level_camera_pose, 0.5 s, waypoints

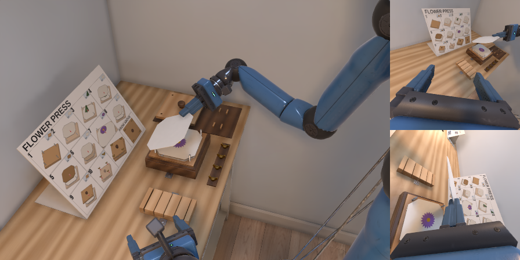R -36 748 853, -75 36 -56, -49 -87 10, 0. L -87 684 398, -39 50 77, 89 0 45, 94. Base. Camera 1757, 0 69 72, 100 0 0
R491687463425536444451413510000 L478671349461550577589500545094 B500500500

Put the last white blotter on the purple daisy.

R497706480416516448490402485000
